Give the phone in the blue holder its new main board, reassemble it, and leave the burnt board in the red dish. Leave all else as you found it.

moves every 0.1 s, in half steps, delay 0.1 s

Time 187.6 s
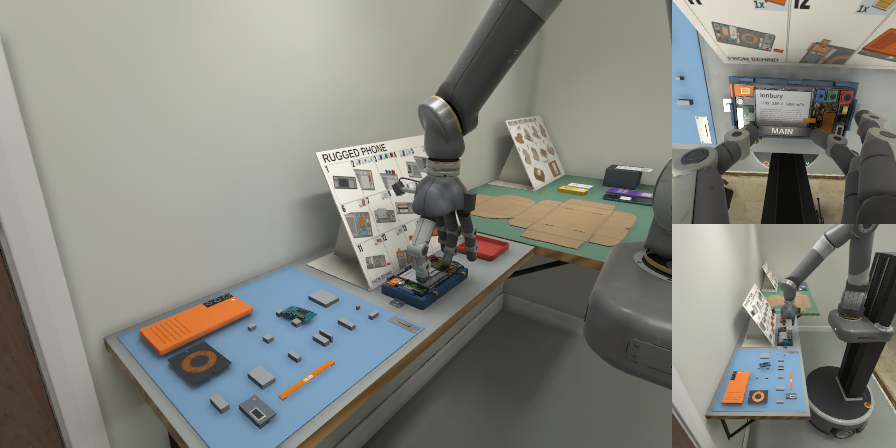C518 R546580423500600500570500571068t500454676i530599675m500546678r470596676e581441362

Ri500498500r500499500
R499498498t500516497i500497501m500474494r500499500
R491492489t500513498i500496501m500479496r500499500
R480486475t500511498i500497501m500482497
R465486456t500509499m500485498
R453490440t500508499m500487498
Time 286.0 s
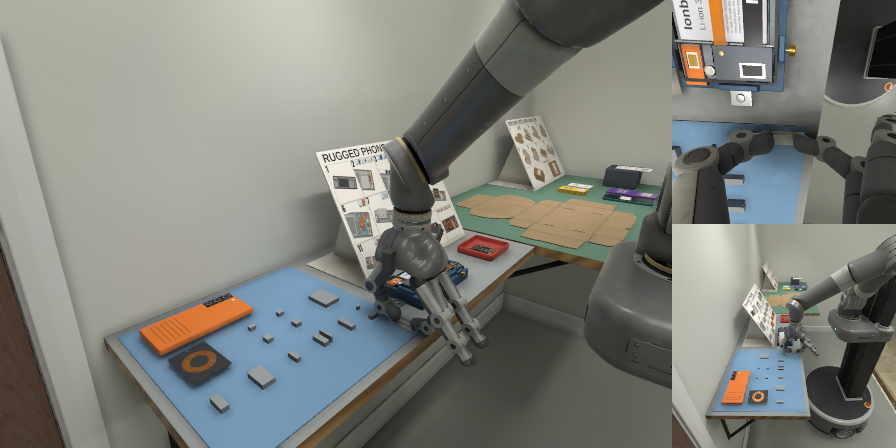C518 R527593393500600500571500430021t500476657i530618662m500521660r470625657e561468319

Rm500495500
Rt500499500m500495500
Rt500500499m500498499
Rt500502498i500499501m500495497r500498502
Rt500505497i500495504m500493496r500494505
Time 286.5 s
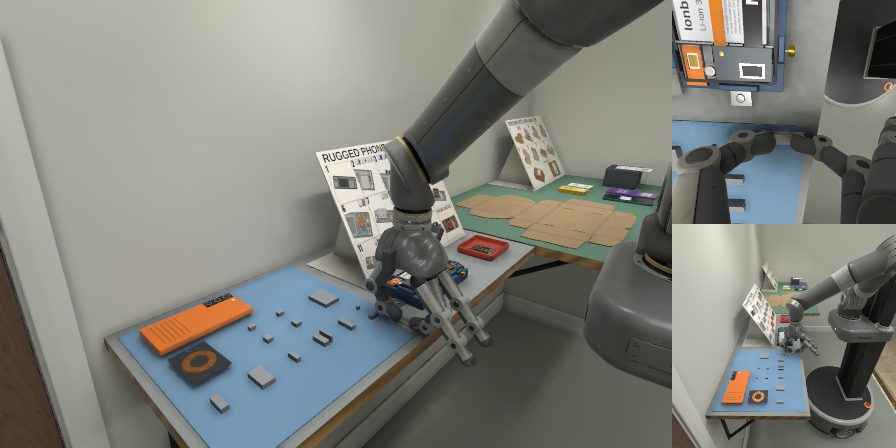C518 R527593393500600500571500430016t500478658i530624658m500518660r470625657e561468319

Rt500506497i500491508m500492496r500492507
Rr500492506
Ri500492506m500491496r500492506
Ri500492506r500492506
Ri500492505r500492505
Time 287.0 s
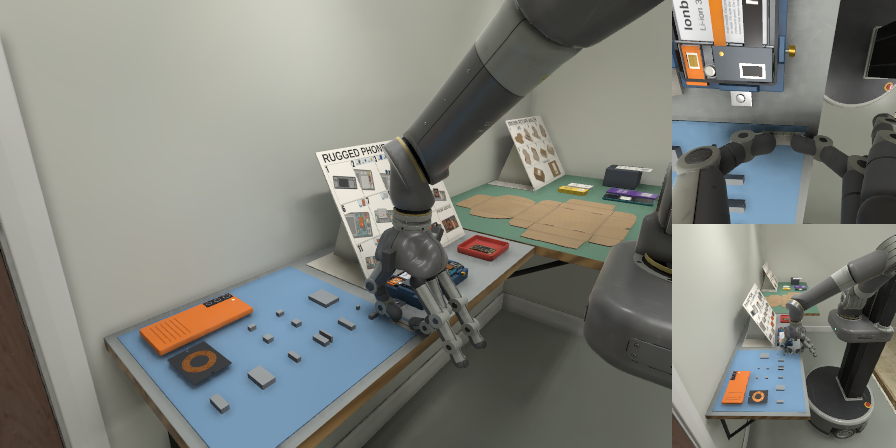C518 R527593393500600500571500430016t500478658i530614666m500518660r470614666e561468319

Ri500493504r500492505
R500500500i500496502r500493504
R500496500i500494503r500492504
R500486500i500493504r500493504
R501470502i500493504r500494503
